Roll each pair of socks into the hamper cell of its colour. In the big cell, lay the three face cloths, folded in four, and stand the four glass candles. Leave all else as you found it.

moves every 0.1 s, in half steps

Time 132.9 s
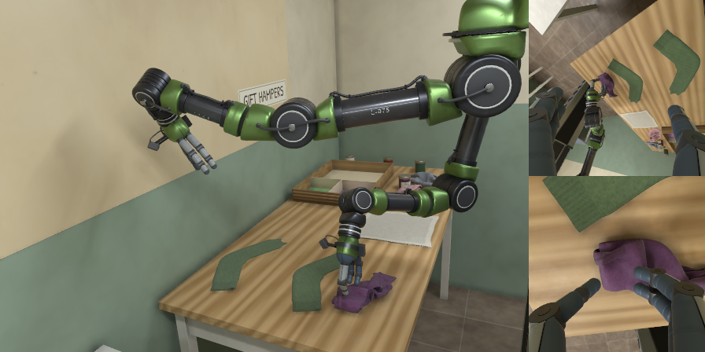C517 R541664508502600503550496587039t500472645i512528646m488528646e630618552 L448572518548588499463521591126t500575645i512426646m488426646e510543485

R490506472511490495500t500505499i500495499m500496499
R493512475509492495500t500501501i500498501m500498501
R495518481507494496500t500502500i500498500m500498500
R496524487t500507499i500494499m500494499
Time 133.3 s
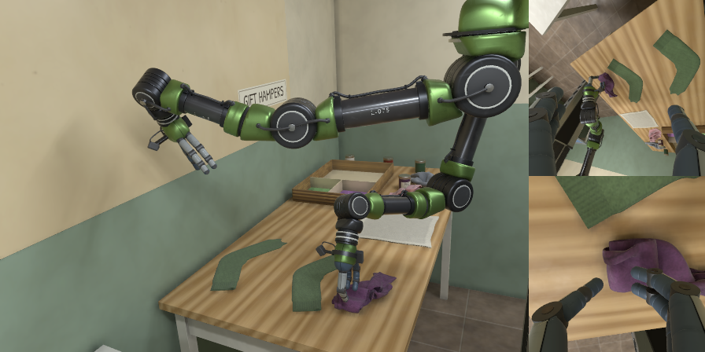C517 R539667505504600509546490588034t500474645i512526647m488525646e625616549 L448572518548588499463521591126t500575645i512426646m488426646e510543485

R500528494t500500501i500499500m500499500
R501530498t500498501m500501501
R502530499
R502530499
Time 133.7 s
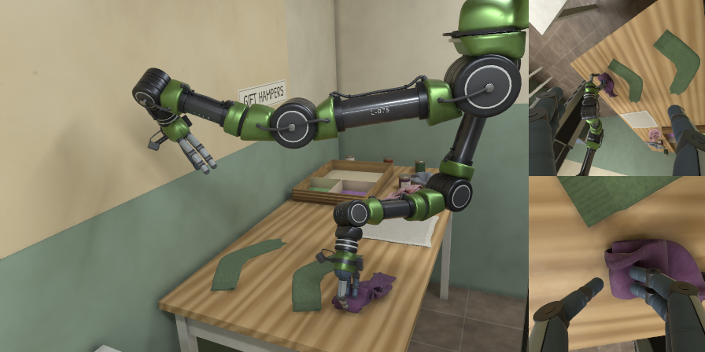C517 R539672504505599509546490588033t500474646i512524647m488525647e624616548 L448572518548588499463521591126t500575645i512426646m488426646e510543485

R502530501
R502526501
R502520501
R502512501
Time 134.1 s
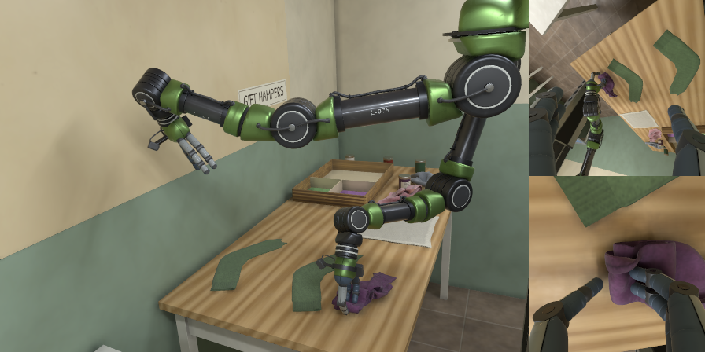C517 R539676504505599509546490588034t500474646i512525647m488525647e624616548 L448572518548588499463521591126t500575645i512426646m488426646e510543485

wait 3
Ri500501500m500501499
hold
hold
R503500503t500505500i500496501m500496501
R505500505502500499500m500497501
